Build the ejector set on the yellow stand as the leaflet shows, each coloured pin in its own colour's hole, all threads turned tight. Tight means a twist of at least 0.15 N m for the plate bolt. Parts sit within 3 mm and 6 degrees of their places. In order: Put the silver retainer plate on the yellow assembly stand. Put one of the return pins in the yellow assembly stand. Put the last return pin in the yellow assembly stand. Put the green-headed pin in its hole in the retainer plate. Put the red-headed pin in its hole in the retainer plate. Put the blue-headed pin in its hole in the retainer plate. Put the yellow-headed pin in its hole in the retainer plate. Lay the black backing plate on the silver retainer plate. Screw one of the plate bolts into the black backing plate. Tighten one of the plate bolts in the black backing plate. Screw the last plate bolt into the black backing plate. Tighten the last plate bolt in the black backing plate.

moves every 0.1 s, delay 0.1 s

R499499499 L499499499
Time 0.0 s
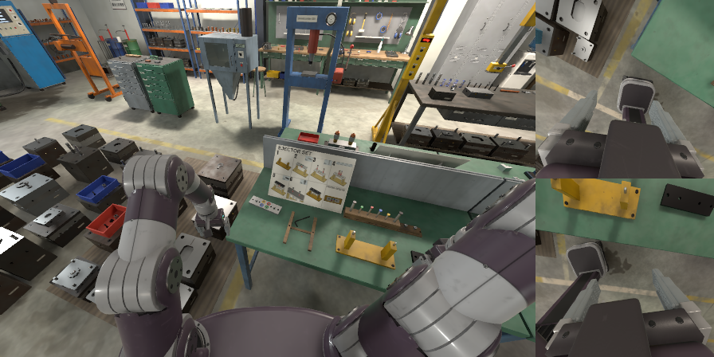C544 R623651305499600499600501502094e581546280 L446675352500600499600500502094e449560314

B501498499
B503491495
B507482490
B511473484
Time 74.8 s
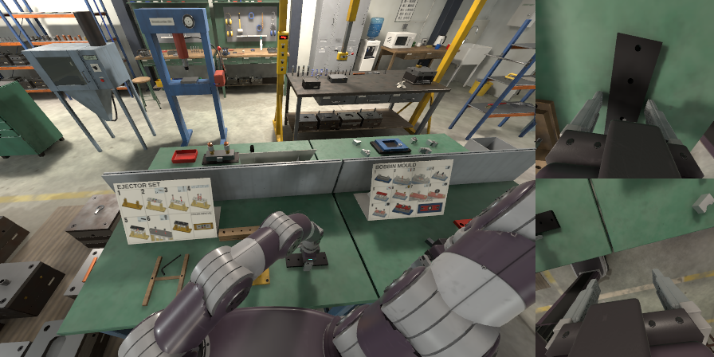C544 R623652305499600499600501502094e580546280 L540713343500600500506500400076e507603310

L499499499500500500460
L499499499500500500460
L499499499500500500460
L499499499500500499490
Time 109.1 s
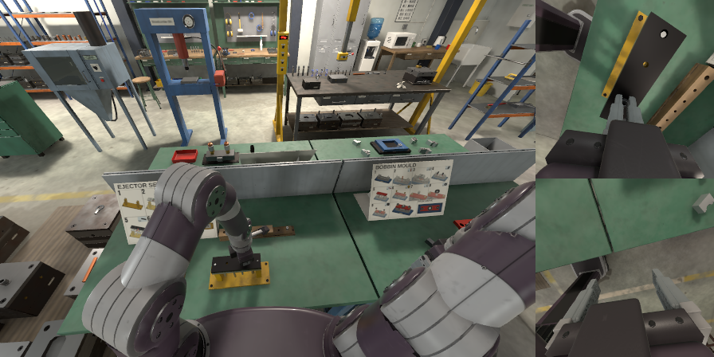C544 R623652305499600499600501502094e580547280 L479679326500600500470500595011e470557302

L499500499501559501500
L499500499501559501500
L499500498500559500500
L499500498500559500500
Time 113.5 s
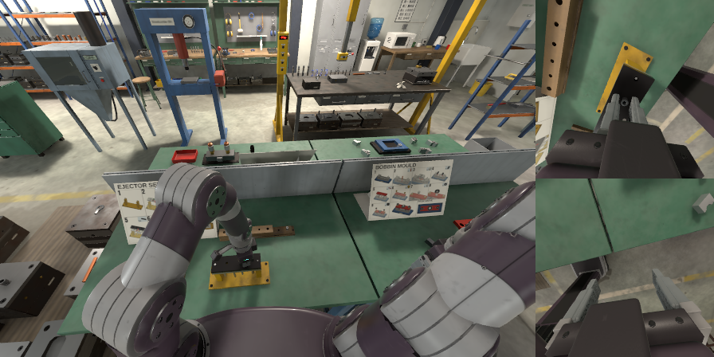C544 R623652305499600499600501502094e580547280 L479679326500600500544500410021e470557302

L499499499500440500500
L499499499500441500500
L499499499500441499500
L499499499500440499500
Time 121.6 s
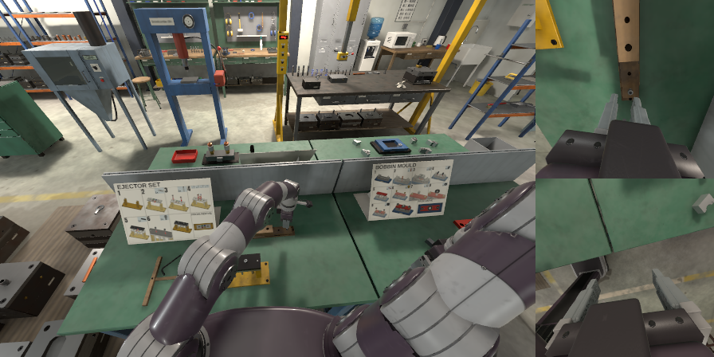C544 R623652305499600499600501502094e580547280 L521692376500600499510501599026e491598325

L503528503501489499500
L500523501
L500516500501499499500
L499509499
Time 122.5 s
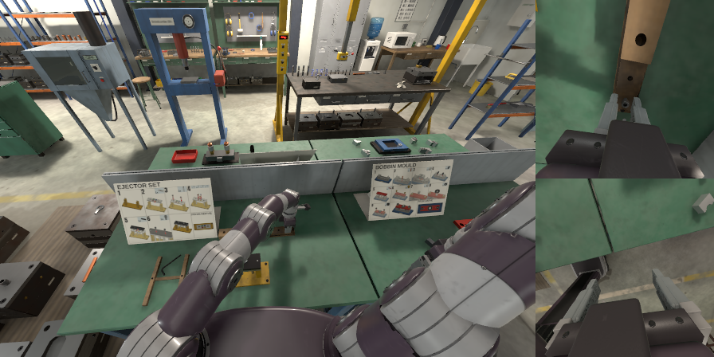C544 R623652305499600499600501502094e580547280 L523706378500600500491500600026e492614326

L499498500
L499497501
hold
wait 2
L499499498500500500474
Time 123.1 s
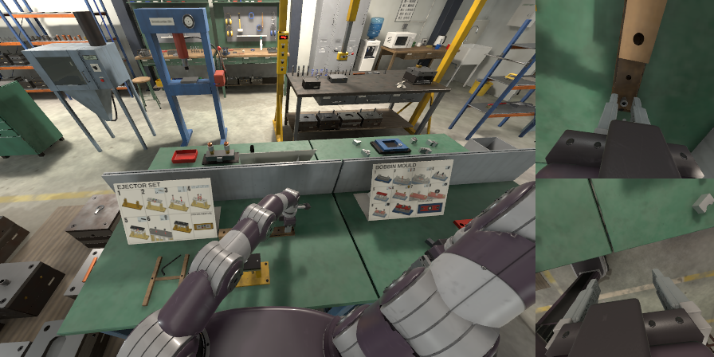C544 R623652305499600499600501502094e580547280 L523706379500600500491500600026e492614326

hold
L499499499
hold
L499495499
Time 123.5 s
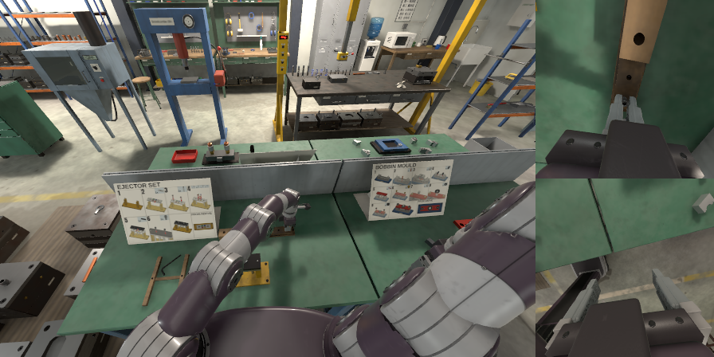C544 R623652305499600499600501502094e580547280 L523706379500600500491500600011e492614326

L499489499
L499478498
L498465497500499500500
L494456494500497500500
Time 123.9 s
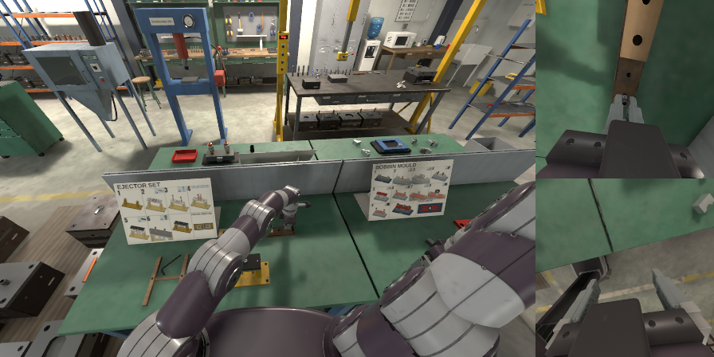C544 R623652305499600499600501502094e580547280 L523700378501600500490500600011e492610326

L487455489499495501500
L478458482499491501500
L469467474499486500500
L462477468499483500500
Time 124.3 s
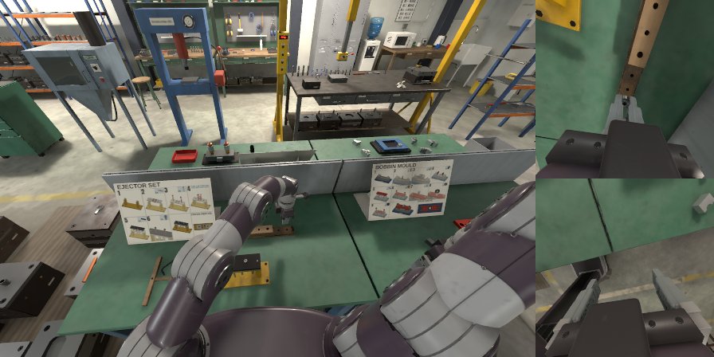C544 R623652305499600499600501502094e580547280 L516683373500600501480499598011e489590323

L459485465499482501500
L457489464499481501500
L457490463499481501500
L456490463499481500500
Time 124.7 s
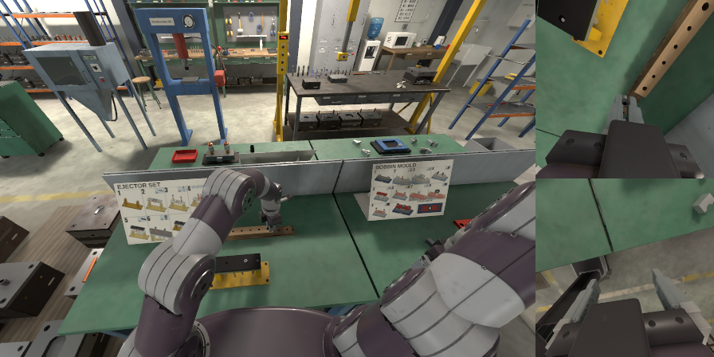C544 R623652305499600499600501502094e580547280 L500677359501600501455500589011e481571316

L456491463499481500500
L456491462499480501500
L456491463499480501500
L457491464499481501500
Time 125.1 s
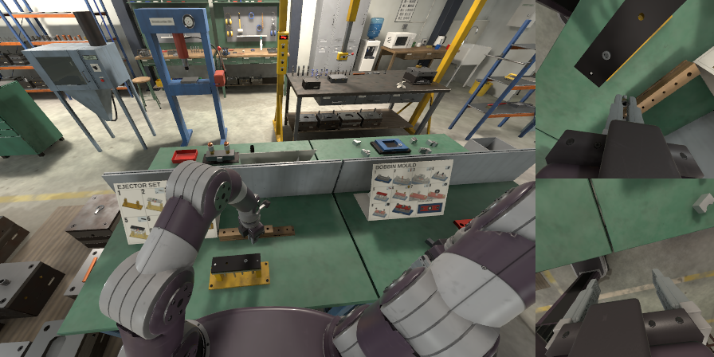C544 R623652305499600499600501502094e580547280 L483673344501600501432500574011e471559307

L457491463499481501500
L459494465499482501500
L465500470499485501500
L474504478499489501500
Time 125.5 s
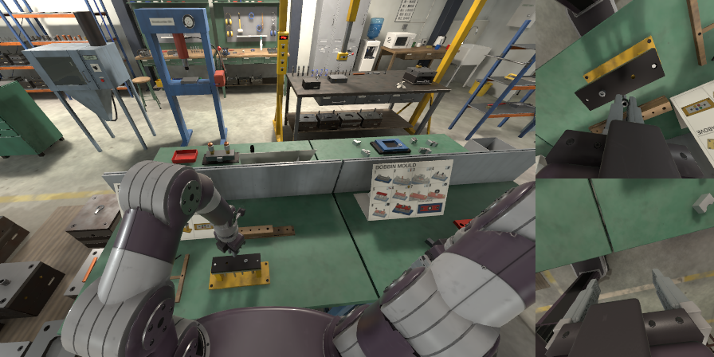C544 R623652305499600499600501502094e580547280 L466671329501600500415500553011e461552298

L484507487500493501500
L492506494500496500500
L496503497
hold
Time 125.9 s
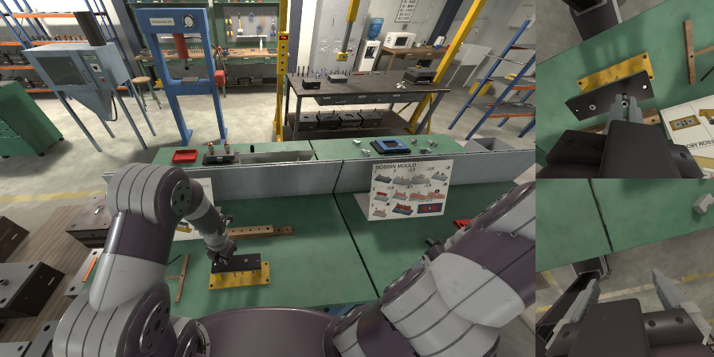C544 R623652305499600499600501502094e580547280 L461673324500600500411500545011e458552297

hold
hold
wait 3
L500501500
L501501500
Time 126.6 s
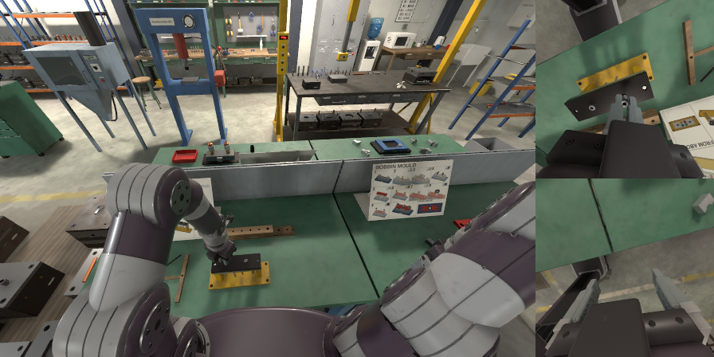C544 R623652305499600499600501502094e580547280 L461673324500600500411500546011e457552297

L501502500
L500503500
L499504499
L499504499
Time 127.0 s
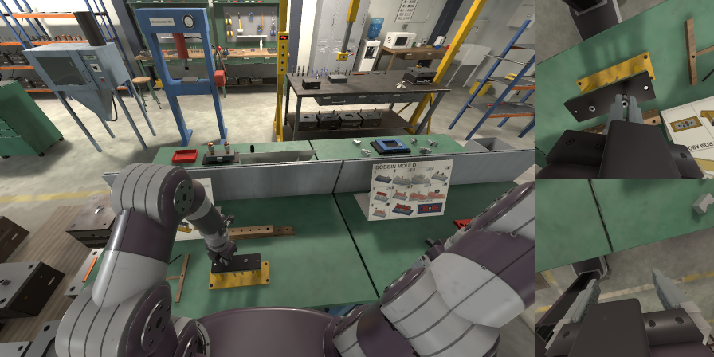C544 R623652305499600499600501502094e580547280 L461675325500600500411500546011e458553298

L499504499
L499503499
hold
L499500500
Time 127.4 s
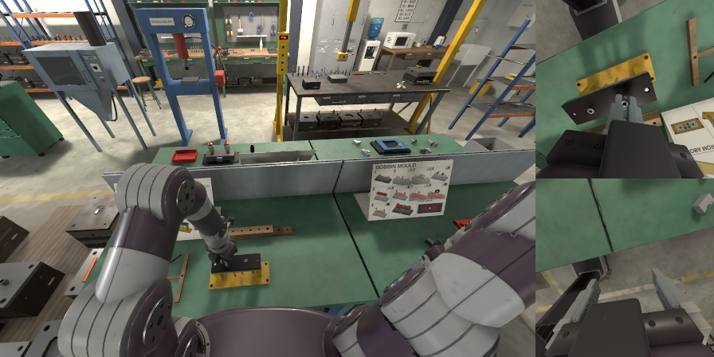C544 R623652305499600499600501502094e580547280 L461676324500600500411500546011e458554300

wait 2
L499502499
L499504499
L499505499
L499505499500504500500
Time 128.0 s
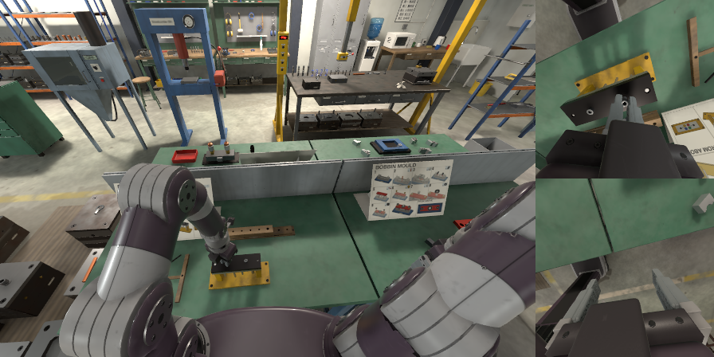C544 R623652305499600499600501502094e580547280 L461677325500600500411500546011e458555301

L499503499500524500500
L499502499500547501500
L499502499501558501500
L499502499500560500500
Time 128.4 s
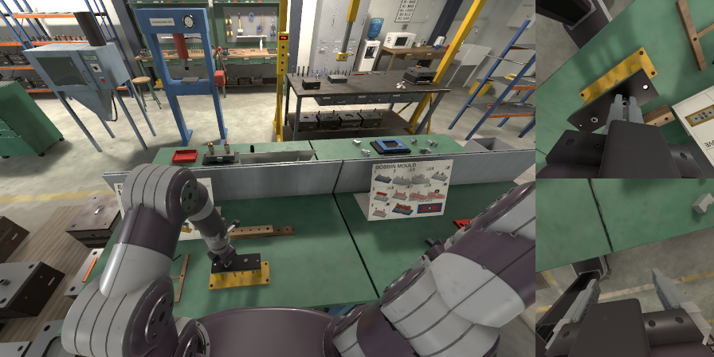C544 R623652306499600499600501502094e580547281 L461678325500600500431500573011e458556302

L499502499500560500500
L499502499500561500500
L499502500500561501500
L499502500500561501500
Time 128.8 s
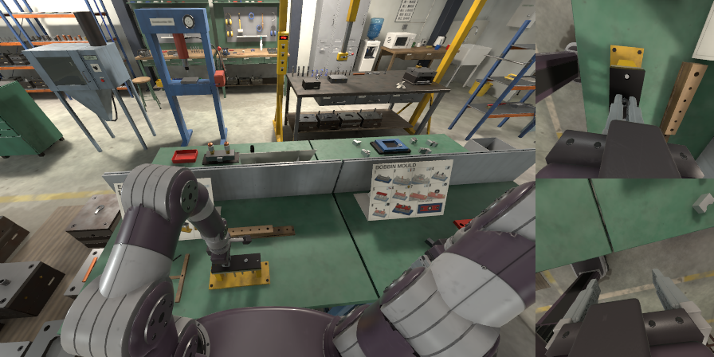C544 R623652306499600499600501502094e580547280 L461678325500600500511500599012e458555301

L499502500500561500500
L499502500500561500500
L499502500500561501500
L499502500500561501500
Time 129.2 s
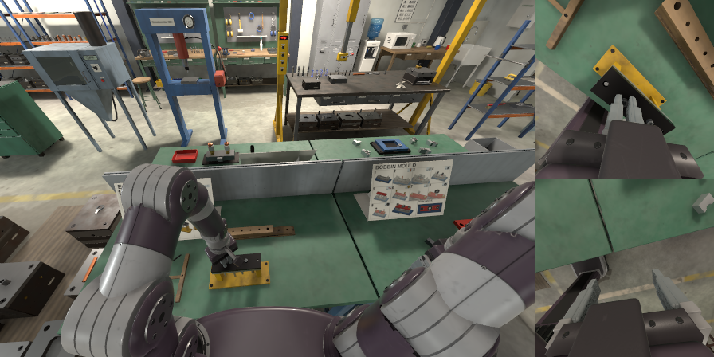C544 R623652306499600499600501502094e581547281 L461679325500600500584500554012e458556302

L499502500500560500500
L499502500500560500500
L499502500500562501500
L500502500501562501500
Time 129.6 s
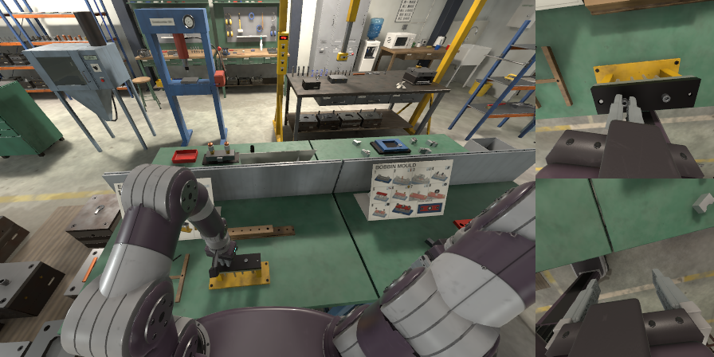C544 R623652306499600499600501502094e581547281 L461679325500600500596500470012e458556302

L500502500501560500500
L500502500500560500500
L500502500500560501500
L500502500500561501500
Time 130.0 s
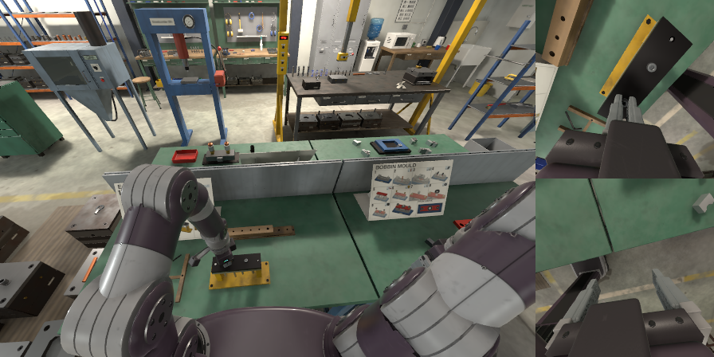C544 R623652306499600499600501502094e581547281 L461679325500600500538500407012e459556302

L500502499500561500500
L500502499500561500500
L500502499500560500500
L500502499500561500500
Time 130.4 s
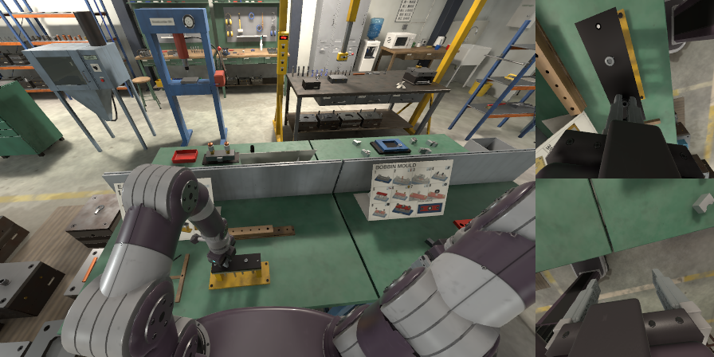C544 R623652305499600499600501502094e581547280 L461679325500600500452500412012e459556301

L500502499500561500500
L500502499500557500500
L500502499500537500500
hold
